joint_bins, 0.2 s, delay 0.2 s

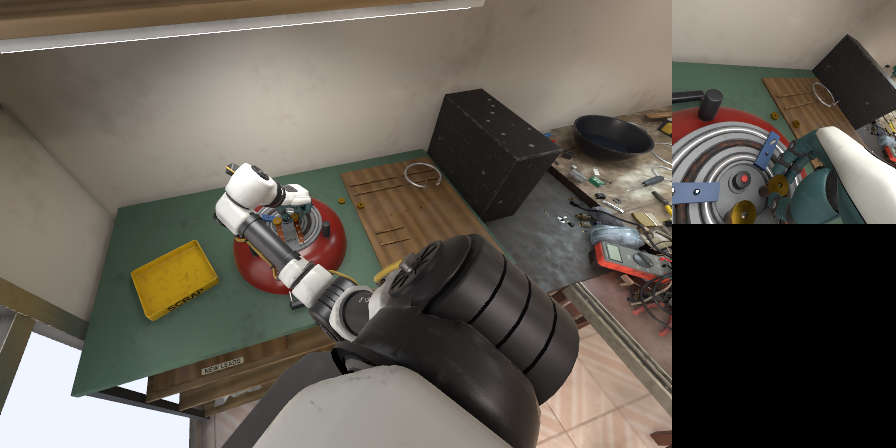R joints 21 7 88 -32 -107 80, 449 -383 143, -1 0 -100, -5 -100 0, 16, tips 15 31 124, 24 63 125, 6 62 124, -10 40 62, -21 39 56. Torso joints 455. Base. Head -51 51. Camera 40 -62 732, 40 -49 -78, -78 -63 0

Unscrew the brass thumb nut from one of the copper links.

107 152 155 179 157 76 4 128 129 127 128 127 127 128 128 128 128 129 127 127 128 127 128 128 128 128 128 128
